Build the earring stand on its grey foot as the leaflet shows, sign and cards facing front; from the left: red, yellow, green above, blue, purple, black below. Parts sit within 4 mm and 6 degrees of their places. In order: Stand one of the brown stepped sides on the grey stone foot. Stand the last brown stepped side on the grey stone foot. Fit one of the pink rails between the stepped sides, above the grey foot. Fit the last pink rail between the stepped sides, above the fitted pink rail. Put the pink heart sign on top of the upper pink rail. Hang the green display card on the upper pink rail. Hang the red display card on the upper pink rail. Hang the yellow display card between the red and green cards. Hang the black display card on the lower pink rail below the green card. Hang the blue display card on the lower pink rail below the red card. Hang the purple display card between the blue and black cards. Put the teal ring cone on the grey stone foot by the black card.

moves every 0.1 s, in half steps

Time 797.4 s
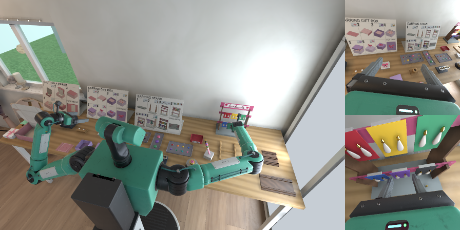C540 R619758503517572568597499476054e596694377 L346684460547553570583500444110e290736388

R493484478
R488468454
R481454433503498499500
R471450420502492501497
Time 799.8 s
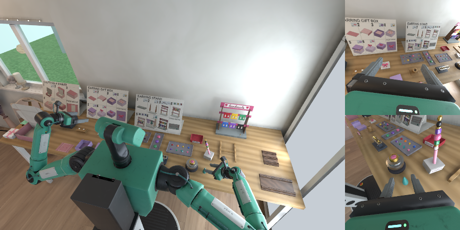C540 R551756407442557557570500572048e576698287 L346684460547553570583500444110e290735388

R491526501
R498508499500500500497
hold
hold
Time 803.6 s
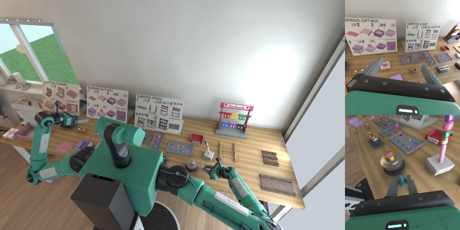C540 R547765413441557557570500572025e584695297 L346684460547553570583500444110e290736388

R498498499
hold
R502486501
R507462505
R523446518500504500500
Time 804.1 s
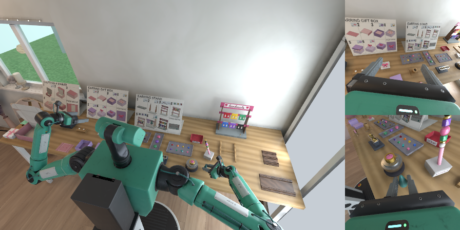C540 R548761413441557557570500571025e584695296 L347684460547553570583500444110e290736388

R545446539500508500500
R563458554500510500500e518506531
R573476565502512501500
R579490567502514501500
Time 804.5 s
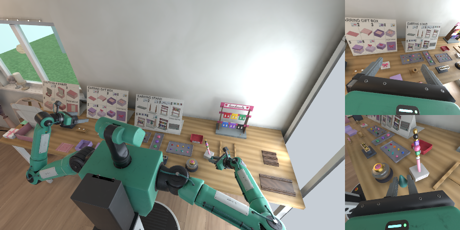C540 R561752424445557561575501566025e587695302 L346684460547553570583500444110e290736388

R581496568500514500500
R579498567500514500500
R578498569500514500500
R579498567501516498500
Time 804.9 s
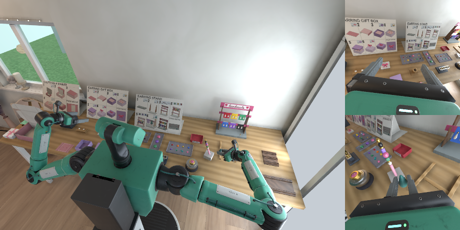C540 R579752440451557566581501559025e593694315 L347684460547553570583500444110e290736388

R579498567501516498500
R581498568500514500500
R579498567500514500500
R579498567501516498500
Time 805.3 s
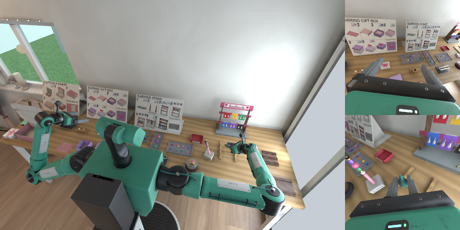C540 R594752453457557570586501551025e598691330 L347684460547553570583500444110e290736388

R579498567501516498500e512488573
R579498567500514500500e510488579
R579500567500514500500e506490584
R580500565500514500500e502496584
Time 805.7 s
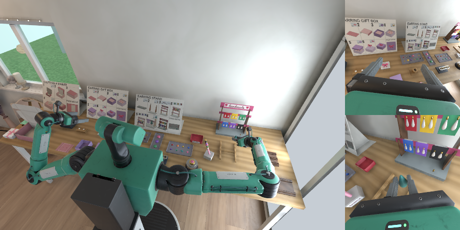C540 R614752470466557575591502540025e600689348 L347684460547553570583500444110e290736388

R580498565501514498500e498500587
R575504566501514498500e492506591
R567512565500514500500e488514596
R550526558500512500500e484524590
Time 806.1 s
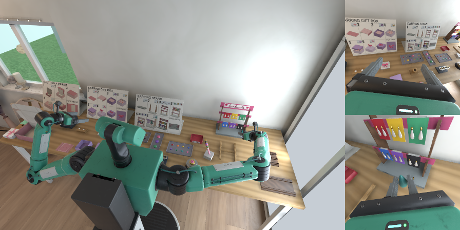C540 R630753484473557578595502531025e598691368 L347684460547553570583500444110e290736388

R532538551
R515544538501504498500
R502542527
R497528514500502500500
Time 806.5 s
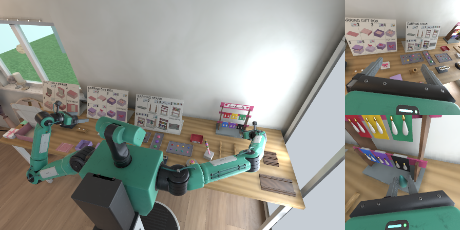C540 R635761493476557578596501529025e595698382 L347684460547553570583500444110e290736388

R496512505
hold
hold
hold
hold
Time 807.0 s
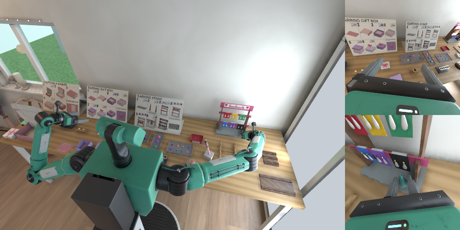C540 R635764495476557579596501528025e594699383 L347684460547553570583500444110e290736388

R498496499500500496500
R498496499497500492500
R499500497
R499506497
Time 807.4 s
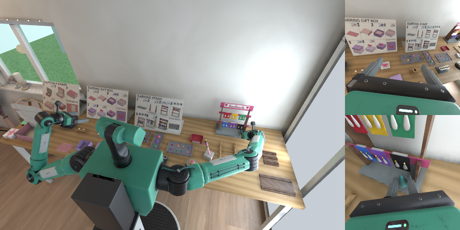C540 R635764495478559578596499528025e594698383 L346684460547553570583500444110e290736388

R498510499
R498512499
R498512499
R498510499
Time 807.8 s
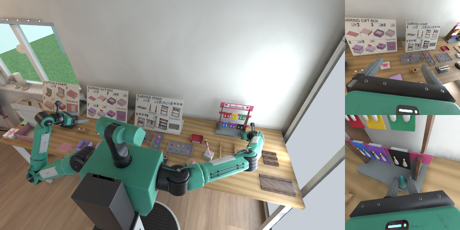C540 R635767495478559578596499528025e594700384 L347684460547553570583500444110e290736388

hold
hold
R499500497
hold
